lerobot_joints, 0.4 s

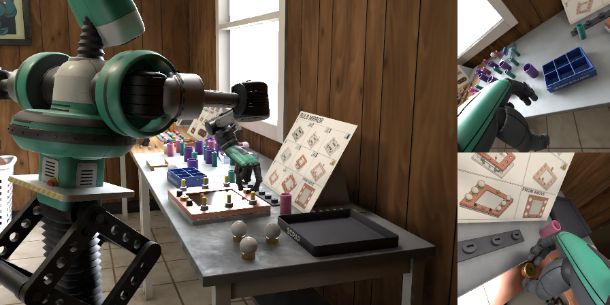R joints 94 17 -105 81 68 -104 146, 526 -106 816, -1 0 -100, 18 -98 0, 28, tips 13 24 125, 24 67 126, 6 66 125, -10 42 57, -22 41 52. L joints 96 99 -94 126 73 -49 23, 441 358 915, 1 -1 -100, -98 17 -1, 61, tips 15 -9 125, 24 -85 125, 6 -84 125, -10 -41 66, -21 -39 60. Torso joints 225. Base. Camera -628 -1108 1222, 72 67 -19, 68 -73 -1
{"right_j1.pos": 93.5, "right_j2.pos": 16.8, "right_j3.pos": -105.1, "right_j4.pos": 81.3, "right_j5.pos": 67.6, "right_j6.pos": -104.2, "right_j7.pos": 145.6, "right_grip.pos": 29, "right_thumb_x.pos": 13.4, "right_thumb_y.pos": 23.6, "right_thumb_z.pos": 124.7, "right_index_x.pos": 24.3, "right_index_y.pos": 67.0, "right_index_z.pos": 125.6, "right_middle_x.pos": 6.2, "right_middle_y.pos": 66.5, "right_middle_z.pos": 124.6, "right_ring_x.pos": -9.7, "right_ring_y.pos": 41.9, "right_ring_z.pos": 56.8, "right_little_x.pos": -22.1, "right_little_y.pos": 41.4, "right_little_z.pos": 51.6, "left_j1.pos": 96.4, "left_j2.pos": 99.2, "left_j3.pos": -94.1, "left_j4.pos": 126.2, "left_j5.pos": 73.2, "left_j6.pos": -49.5, "left_j7.pos": 22.8, "left_grip.pos": 63, "left_thumb_x.pos": 15.0, "left_thumb_y.pos": -8.6, "left_thumb_z.pos": 124.5, "left_index_x.pos": 23.6, "left_index_y.pos": -84.6, "left_index_z.pos": 125.4, "left_middle_x.pos": 5.8, "left_middle_y.pos": -84.4, "left_middle_z.pos": 125.2, "left_ring_x.pos": -9.9, "left_ring_y.pos": -40.5, "left_ring_z.pos": 65.8, "left_little_x.pos": -21.1, "left_little_y.pos": -38.7, "left_little_z.pos": 59.9, "t1.pos": 224.7, "forward.pos": 0.0, "left.pos": 0.0, "turn_left.pos": 0.0}

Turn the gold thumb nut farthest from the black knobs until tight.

{"right_j1.pos": 99.5, "right_j2.pos": 31.3, "right_j3.pos": -113.0, "right_j4.pos": 103.6, "right_j5.pos": 49.1, "right_j6.pos": -80.6, "right_j7.pos": 113.3, "right_grip.pos": 33, "right_thumb_x.pos": 14.6, "right_thumb_y.pos": 23.8, "right_thumb_z.pos": 124.7, "right_index_x.pos": 23.3, "right_index_y.pos": 69.8, "right_index_z.pos": 125.6, "right_middle_x.pos": 6.2, "right_middle_y.pos": 69.9, "right_middle_z.pos": 125.6, "right_ring_x.pos": -9.7, "right_ring_y.pos": 40.4, "right_ring_z.pos": 63.4, "right_little_x.pos": -21.2, "right_little_y.pos": 39.8, "right_little_z.pos": 56.9, "left_j1.pos": 96.3, "left_j2.pos": 99.0, "left_j3.pos": -94.3, "left_j4.pos": 126.1, "left_j5.pos": 72.9, "left_j6.pos": -49.3, "left_j7.pos": 22.9, "left_grip.pos": 63, "left_thumb_x.pos": 14.9, "left_thumb_y.pos": -8.8, "left_thumb_z.pos": 124.5, "left_index_x.pos": 23.6, "left_index_y.pos": -85.4, "left_index_z.pos": 125.4, "left_middle_x.pos": 5.6, "left_middle_y.pos": -85.2, "left_middle_z.pos": 125.5, "left_ring_x.pos": -10.0, "left_ring_y.pos": -40.6, "left_ring_z.pos": 65.8, "left_little_x.pos": -20.8, "left_little_y.pos": -38.6, "left_little_z.pos": 60.0, "t1.pos": 226.2, "forward.pos": 0.0, "left.pos": 0.0, "turn_left.pos": 0.0}
